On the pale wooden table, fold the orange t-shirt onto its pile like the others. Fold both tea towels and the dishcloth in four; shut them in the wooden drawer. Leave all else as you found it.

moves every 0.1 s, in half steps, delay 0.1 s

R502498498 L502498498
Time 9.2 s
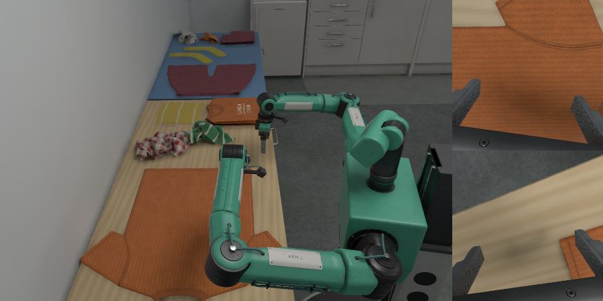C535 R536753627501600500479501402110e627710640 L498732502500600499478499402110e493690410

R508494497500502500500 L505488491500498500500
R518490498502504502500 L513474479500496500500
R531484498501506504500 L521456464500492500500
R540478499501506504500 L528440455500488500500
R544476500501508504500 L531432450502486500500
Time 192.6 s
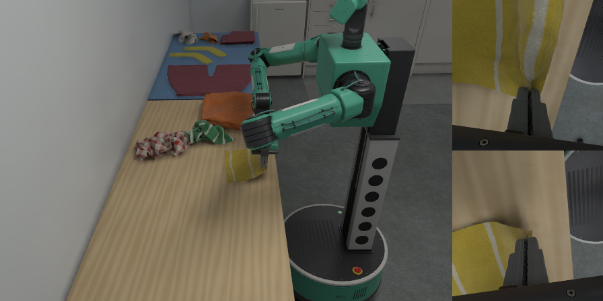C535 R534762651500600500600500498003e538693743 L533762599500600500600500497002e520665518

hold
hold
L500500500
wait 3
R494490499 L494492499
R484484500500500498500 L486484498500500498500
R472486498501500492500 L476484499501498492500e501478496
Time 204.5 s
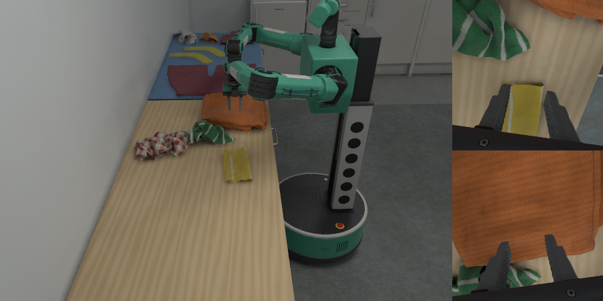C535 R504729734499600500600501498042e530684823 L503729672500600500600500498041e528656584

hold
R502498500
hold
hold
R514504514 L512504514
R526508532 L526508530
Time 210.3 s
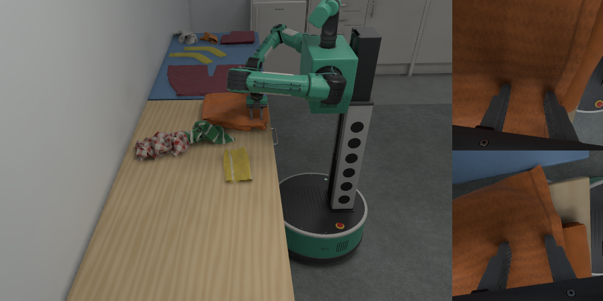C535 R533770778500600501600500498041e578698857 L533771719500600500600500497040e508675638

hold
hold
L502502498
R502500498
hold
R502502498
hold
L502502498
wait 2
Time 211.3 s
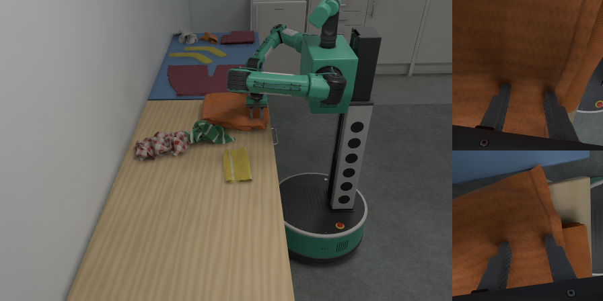C535 R533770778500600501600500498041e578699857 L533771719500600500600500497040e508675638

hold
hold
hold
R500502498
L502502498
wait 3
R502500500500500500493 L502502498500500500493
hold
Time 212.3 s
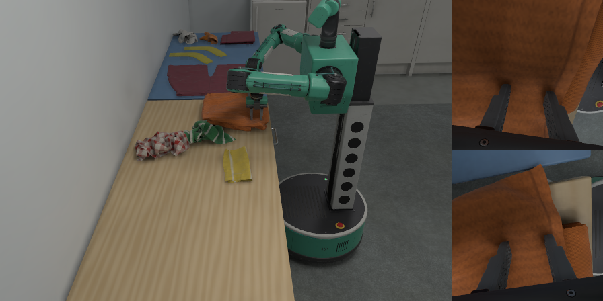C535 R533771778500600501600500498041e578699857 L533771719500600500600500497040e508675639

hold
R502502498 L502502496500500498504
hold
R502500498
R502500498500500500494 L502502498500500500493
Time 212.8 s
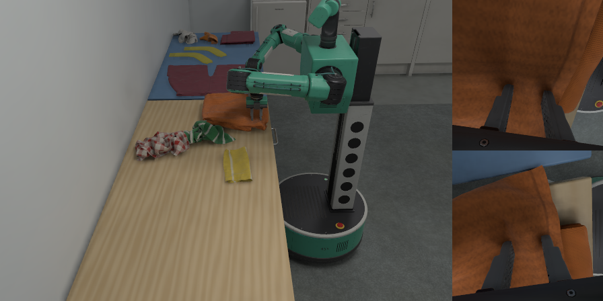C535 R533771778499600500600501498034e578699857 L533771718500600501600500497034e508676638

hold
hold
hold
R502502498500500500494 L502502498500500500495
hold
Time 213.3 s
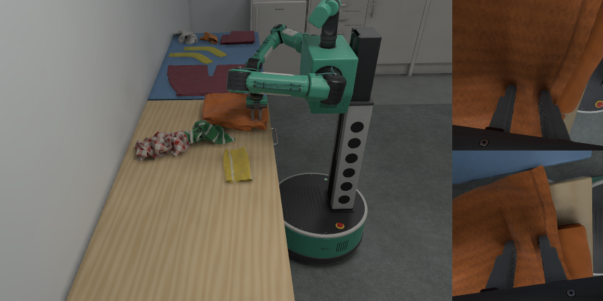C535 R533771778499600500600501498022e578699857 L533771718500600501600500497023e508676638

R502500498502500500494 L502502498498500500493
R502500498
R502502498500500498494 L502502498500500500494
hold
R502500500500500500497 L502502496500500500497
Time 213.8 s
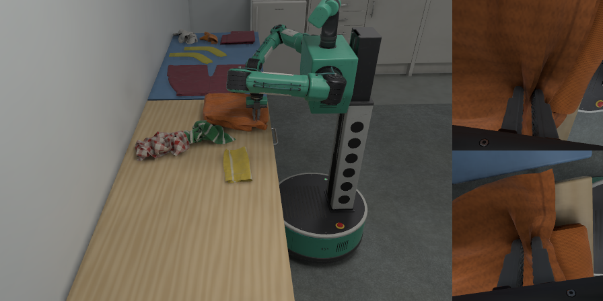C535 R533772778500600500600500497011e578699857 L533772719500600500600500497011e508676639

hold
hold
R502502498 L502502498
hold
hold
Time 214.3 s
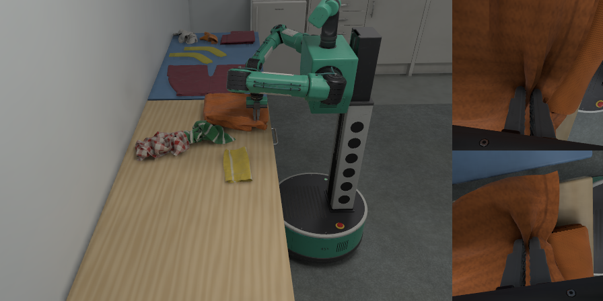C535 R533772778499600500600501498006e578699857 L533772719500600500600500497007e508676639

hold
hold
R502502498
hold
L502504498
hold
R502502500500500500495 L502502496
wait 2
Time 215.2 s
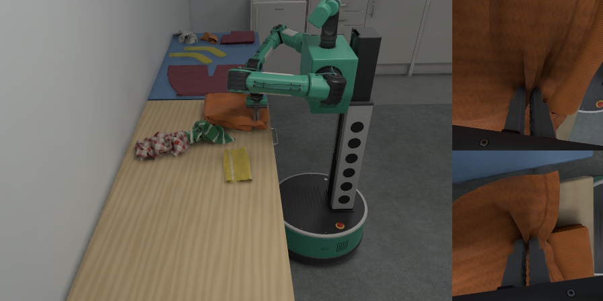C535 R533772778499600500600501498004e578699857 L533772719500600500600500497007e508676639

hold
L502502498
hold
hold
hold
hold
hold
R502502498
hold
hold
hold
hold
R502502500
hold
hold
L502504496
hold
L502502498
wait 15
R502502498
hold
L502504496
hold
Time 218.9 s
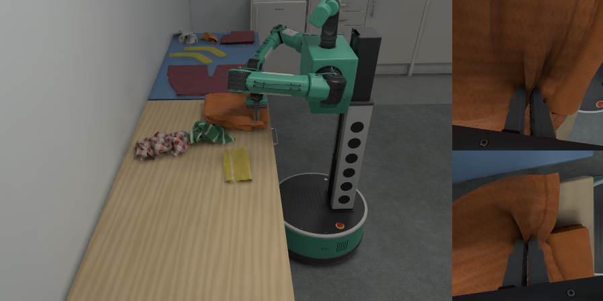C535 R533772777499600500600501498004e578699857 L533772719500600500600500497007e508676639

L502502496
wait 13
R502490500 L502492498
R502476500 L502478498
R500460498502500498500 L498462498
R499448496 L494450497500498500495
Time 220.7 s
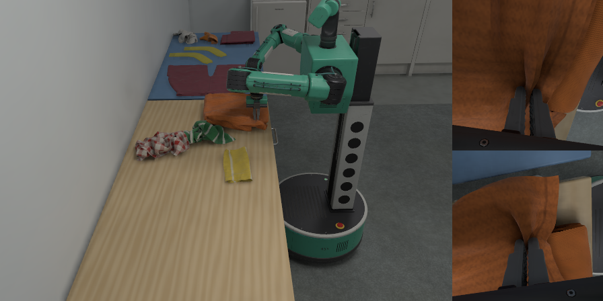C535 R533770778499600500600501497004e578698857 L533770719500600500600500497006e508675638

R499444496 L495446495
R498446498 L493446495
R495446495 L490446497
R493446495 L488448496500500498500
R489446494 L484448496
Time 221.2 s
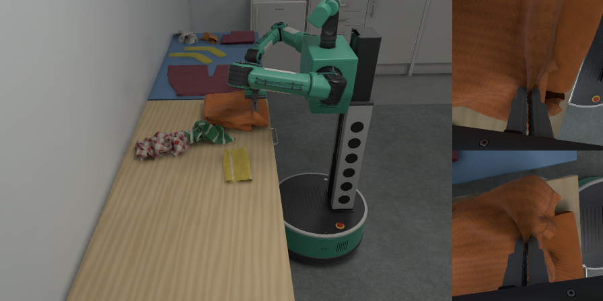C535 R531756777500600501600500497004e578695857 L530756718500600500600500498004e509667634

R484448496 L480450495
R480450495 L478450495e508472485
R478452495 L478452495
R474452495 L476452495
R474454495 L477456493
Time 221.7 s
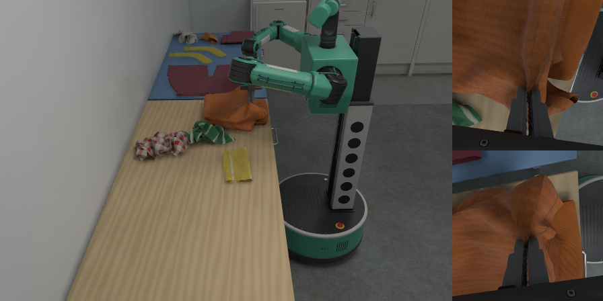C535 R526743776500600501600500497004e574691856 L524743718501600500600499498004e511660629

R478464495e479484491 L480464495
R487476494 L488474496
R494486497 L494486497
hold
hold
